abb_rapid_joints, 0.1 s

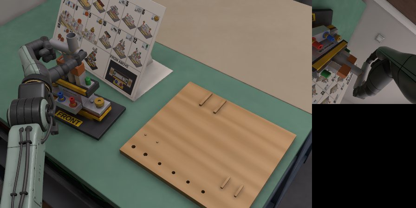R joints -26 -6 110 -2 -16 -86, 626 223 239, 98 -20 -6, 20 98 -1, 57, tips 19 4 149, 20 106 150, 8 54 76, -14 51 68. Torso joints 807. Base. Camera 15 -265 819, 64 25 -73, 36 -93 -1
MoveAbsJ [-26.3,-6.5,109.7,-2.3,-16.5,-86.3], vmax, fine, tool0;
g_MoveTo 57.4;
Set_thumb [19.3,3.6,149.1];
Set_index [19.8,106.4,150.1];
Set_middle [8.2,53.8,76.0];
Set_ring [-14.3,51.4,67.8];
Set_torso [807.0];
Set_base [0.0,0.0,0.0];

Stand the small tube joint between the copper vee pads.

MoveAbsJ [-26.5,-6.6,109.9,-2.8,-16.5,-85.8], vmax, fine, tool0;
g_MoveTo 42.6;
Set_thumb [20.3,41.2,146.1];
Set_index [22.4,73.3,148.1];
Set_middle [8.2,53.3,76.7];
Set_ring [-14.3,51.4,67.7];
